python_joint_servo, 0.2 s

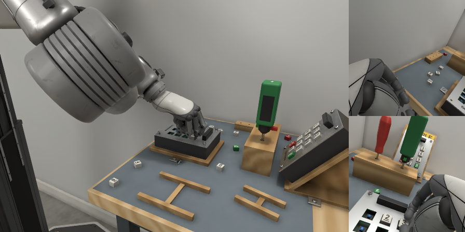R joints 38 43 -91 119 -5 -100 143, 505 -166 940, 29 10 -95, 72 -68 15, 1, tips 18 38 122, 19 64 124, 7 48 70, -11 45 62. L joints -10 35 -53 130 -22 -53 109, 395 81 980, 21 -69 -69, -92 -38 9, 3, tips 17 -36 122, 18 -65 124, 7 -47 81, -11 -44 71. Torso joints 920. Base. Camera 361 -742 1230, 15 92 -36, 99 -16 1
right.servo_j([0.666, 0.748, -1.593, 2.080, -0.082, -1.746, 2.493])
right.gripper.move(0.001)
right.move_thumb(0.018, 0.038, 0.122)
right.move_index(0.019, 0.064, 0.124)
right.move_middle(0.007, 0.048, 0.070)
right.move_ring(-0.011, 0.045, 0.062)
left.servo_j([-0.175, 0.617, -0.930, 2.272, -0.383, -0.923, 1.905])
left.gripper.move(0.003)
left.move_thumb(0.017, -0.036, 0.122)
left.move_index(0.018, -0.065, 0.124)
left.move_middle(0.007, -0.047, 0.081)
left.move_ring(-0.011, -0.044, 0.071)
torso.move(0.920)
base.move(0.000, 0.000, 0.000)

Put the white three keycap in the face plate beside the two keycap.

right.gripper.move(0.000)
right.move_thumb(0.018, 0.037, 0.122)
right.move_index(0.019, 0.063, 0.124)
right.move_ring(-0.011, 0.045, 0.061)
left.gripper.move(0.004)
left.move_index(0.019, -0.065, 0.123)
left.move_ring(-0.010, -0.044, 0.072)
